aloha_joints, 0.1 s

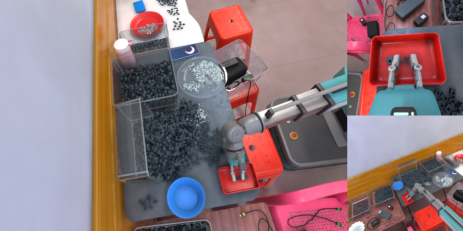R joints -13 79 125 50 -82 97, 709 302 19, -4 77 -64, 100 5 0, 21. Torso joints 345. Camera 893 387 865, 4 -42 -91, -99 11 -10
[-0.226, 0.079, 0.125, 0.865, -1.436, 1.690, 0.30, 0.345]

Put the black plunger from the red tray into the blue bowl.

[-0.227, 0.079, 0.125, 0.859, -1.434, 1.690, 0.00, 0.345]
